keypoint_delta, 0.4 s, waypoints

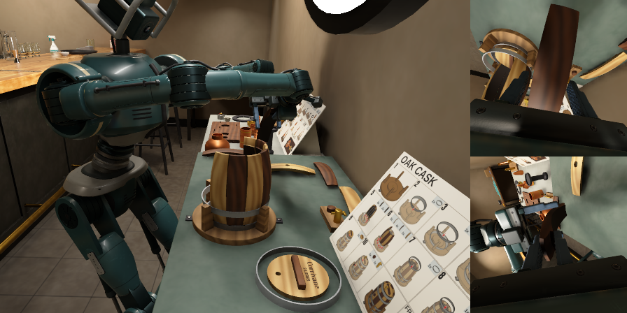R 137 239 1023, -15 54 83, 10 84 -53, 20. L 124 301 1086, 10 84 -54, 98 0 17, 66. Base. Camera 531, 1 36 93, 100 -4 0

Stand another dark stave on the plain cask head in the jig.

R486494505489523483487492502 L502464531498508513501502500 B500500500
